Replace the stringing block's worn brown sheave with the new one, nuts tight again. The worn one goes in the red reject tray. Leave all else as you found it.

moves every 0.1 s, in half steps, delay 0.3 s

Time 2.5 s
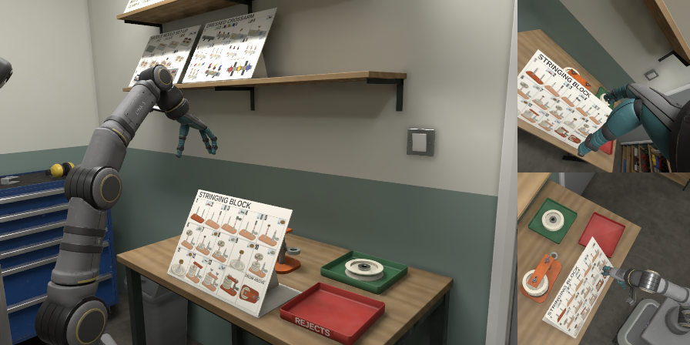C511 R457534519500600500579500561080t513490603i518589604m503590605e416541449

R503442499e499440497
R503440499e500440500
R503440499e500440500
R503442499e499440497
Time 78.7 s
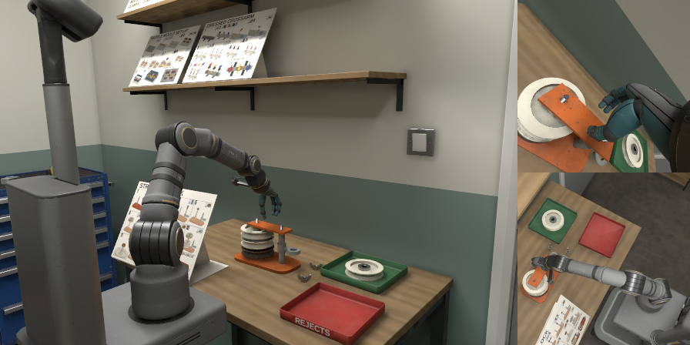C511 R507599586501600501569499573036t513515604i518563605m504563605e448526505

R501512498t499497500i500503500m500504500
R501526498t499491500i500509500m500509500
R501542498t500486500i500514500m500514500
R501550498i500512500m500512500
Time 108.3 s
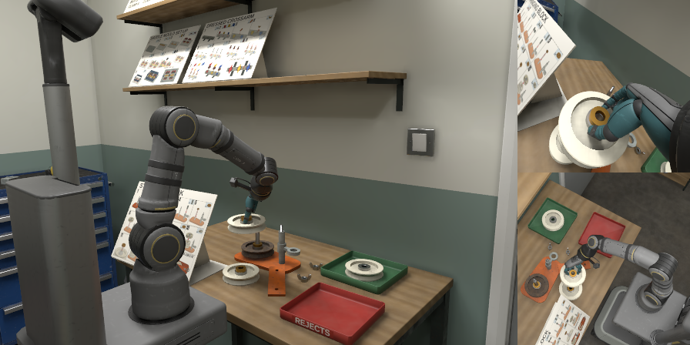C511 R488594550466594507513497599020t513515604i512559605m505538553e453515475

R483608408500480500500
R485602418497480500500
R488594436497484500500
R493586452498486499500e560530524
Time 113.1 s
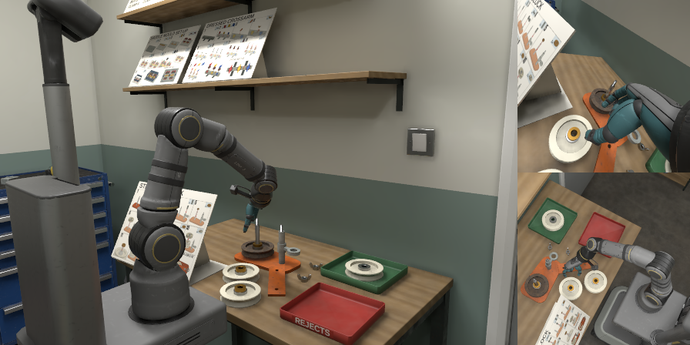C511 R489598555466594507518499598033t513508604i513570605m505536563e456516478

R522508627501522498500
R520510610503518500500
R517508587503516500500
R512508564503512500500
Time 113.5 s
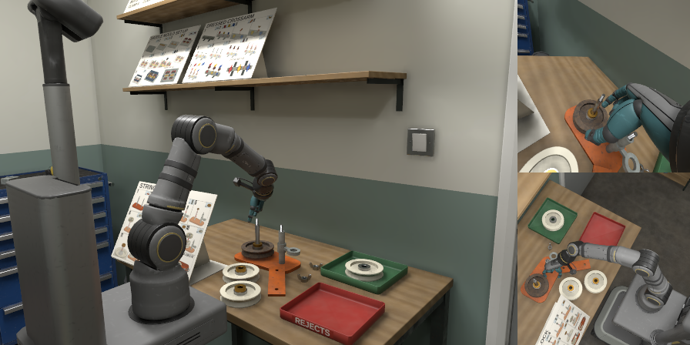C511 R493598578467594511530499595033t513508604i513570605m505536563e462521489

R510506542501508498500
hold
hold
hold
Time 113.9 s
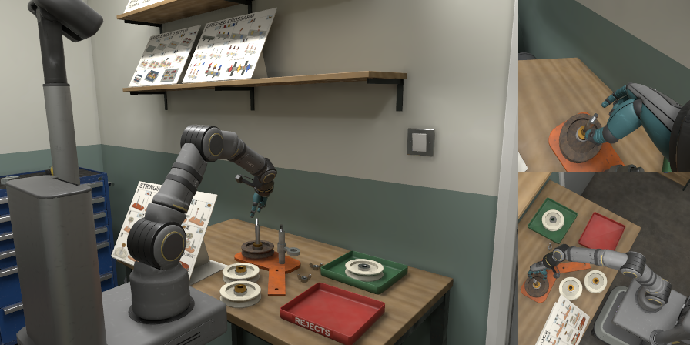C511 R496599593468594515539499592033t513508604i513570605m505536563e465527499

R502500501
hold
hold
hold
R501512498
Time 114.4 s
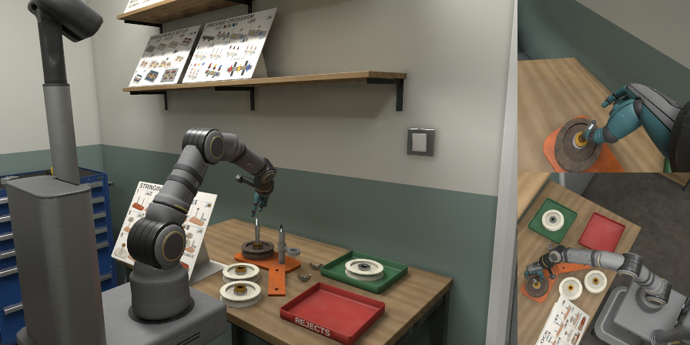C511 R496599596469594515540498592033t513508604i513570605m505536563e465529501

R502526501
R502552501
R503574500
R501596498
R501604498
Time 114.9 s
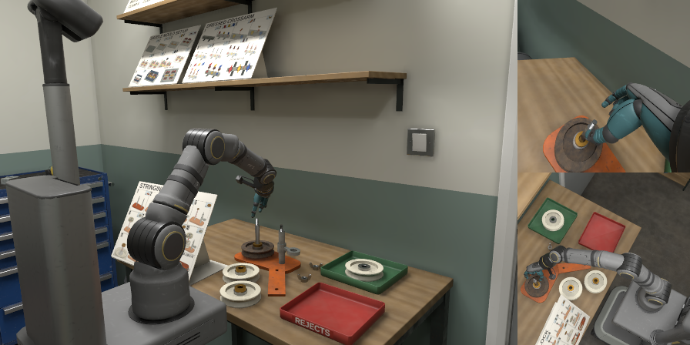C511 R496601596469594515540498592033t513508604i513570605m505536563e465529501

R501604498
R501594498
R501580498
R501566498
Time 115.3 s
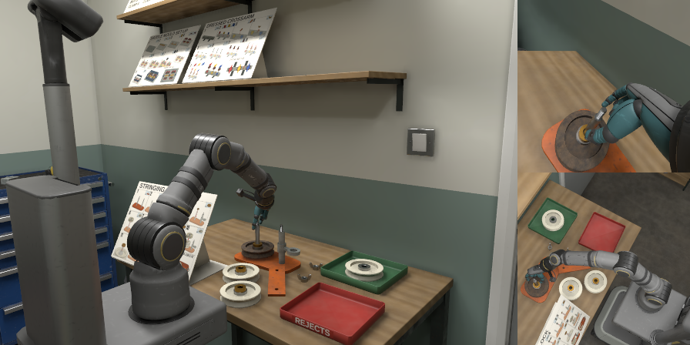C511 R497613596469594515540498592033t513508604i513570605m505536563e470534504

R501550498
R501536498
R501522498
hold
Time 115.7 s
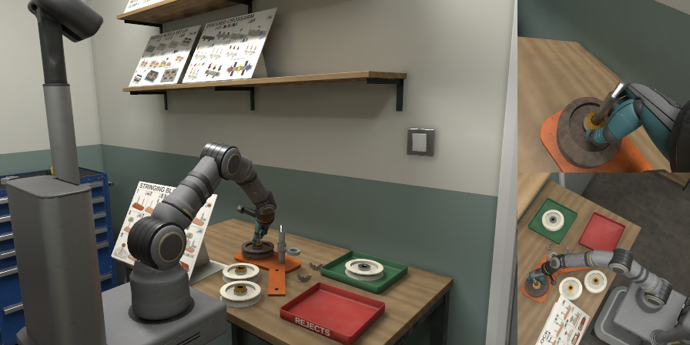C511 R497627596469594515540498592033t513508604i513570605m505536563e475540506

hold
hold
Rt499503500i500497500
Rt499505500i500495500
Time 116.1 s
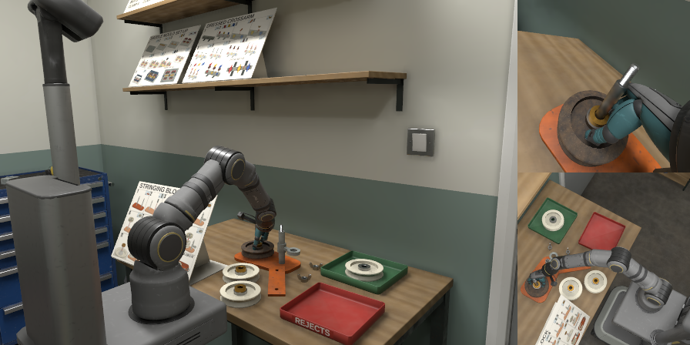C511 R497631596469594516540498592033t513508604i513570605m505536563e477542506

hold
Rt499505500i500495500
Rt499505500i500495500
Ri500495500
Rt499501500i500495500
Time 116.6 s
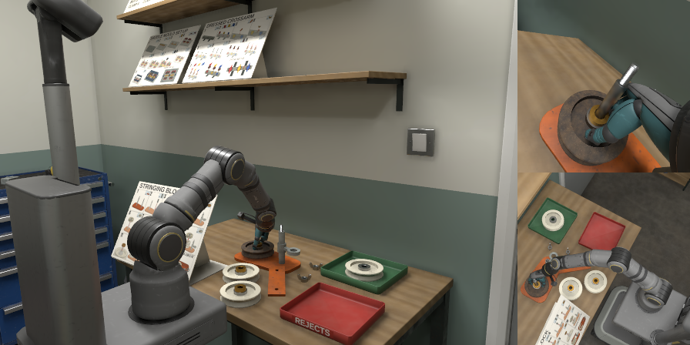C511 R497631596469594515540498592030t513509604i513566605m505536563e477542506

Rt499502500i500499500
Rt500509500i501492499m500500499
Rt500518498i502485497m500500497
Rt500523496i502480494
Ri502482495m500500497
Rt500520496i502479494m500500497
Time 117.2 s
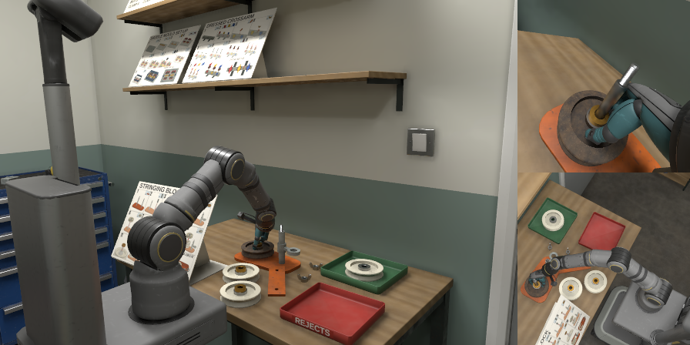C511 R497631596469594515540498591027t514509604i513562605m505536563e477542506

R498498499
R498494499m500500497
R498484499
R501474498t500516497i503482495m500500497
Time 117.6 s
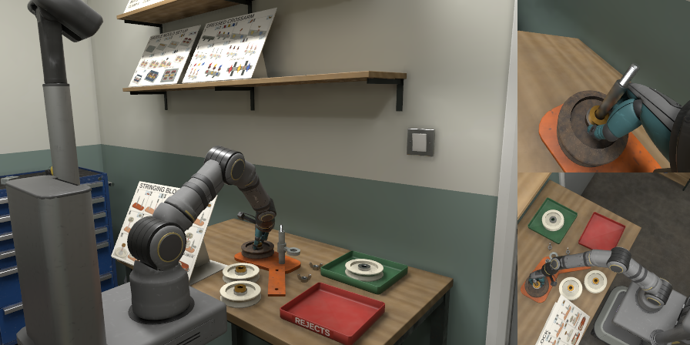C511 R497631596469594516540498591020t514516604i513559605m505536559e477542506

R501474498t500513497i503484496
Rt501516497i503482495m500500498
Rt501518496i503480494m500501498
Rt502519495i503479493
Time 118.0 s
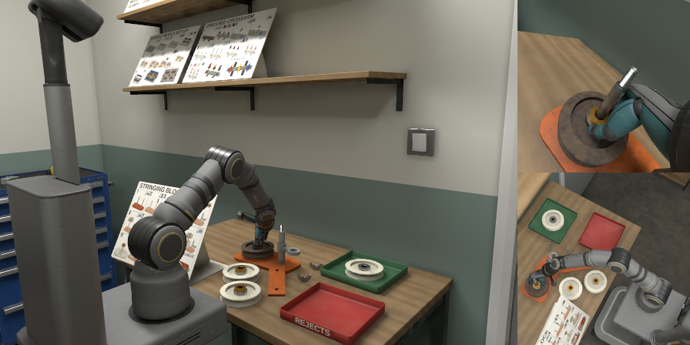C511 R497630596469594515540498592019t513516605i512560605m506536556e476542506

hold
Rm500501499
R501494498
R501484498
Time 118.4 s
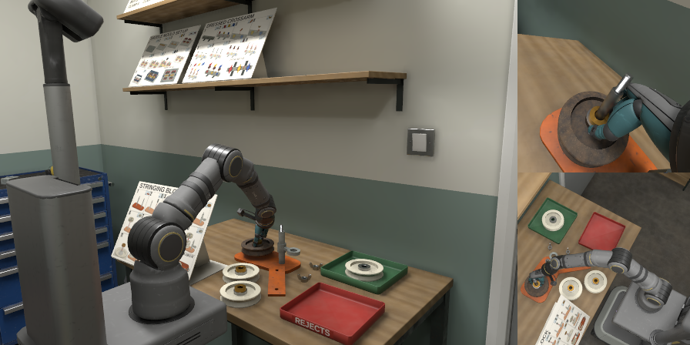C511 R497628596469594515540498592020t513516605i512560605m506537553e476540506

R500470497
R500446497e473472495
R500424497e462462492
R500404497
R501386498
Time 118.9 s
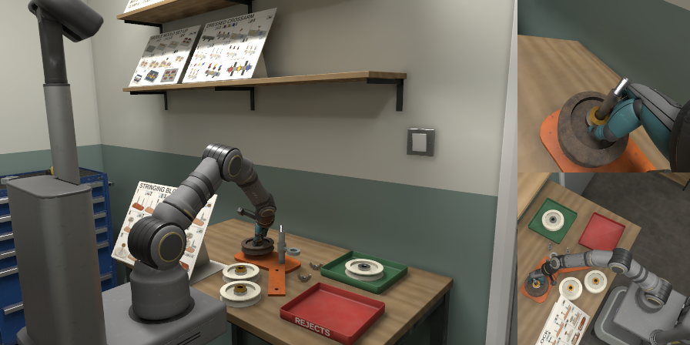C511 R497627597469594515540498592020t513516604i512559605m505538552e475540506

R501378498
R501374498
R500372497500504500500
R502374494500510500500
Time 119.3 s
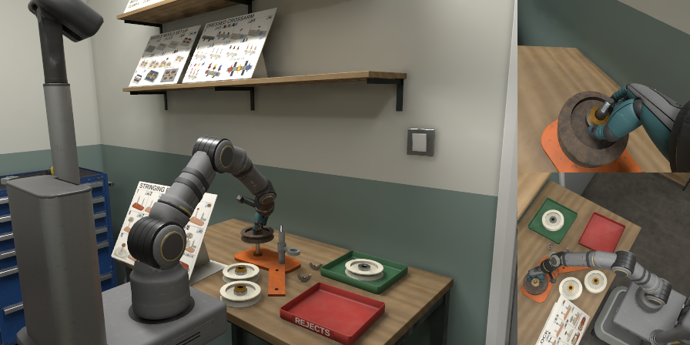C511 R497617597469594516540498592020t513516604i512559605m505538552e469534504

R511378478500516500500
R523390454500522500500
R539418418500524500500
R552450390500526500500
